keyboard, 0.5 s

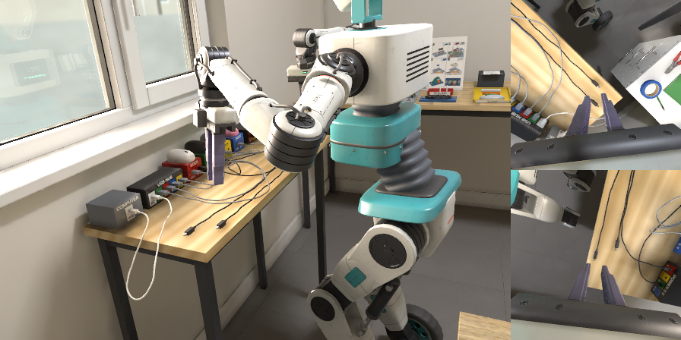R 167 343 1440, 5 99 11, -93 0 36, 25. L -123 341 874, -11 99 -5, 44 0 -90, 25. Base. Camera 471, -3 36 93, 100 9 0

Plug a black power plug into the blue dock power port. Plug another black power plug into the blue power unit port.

R> d1 f28 w1 e2 x2 L> d1 f29 w2 q16 x3
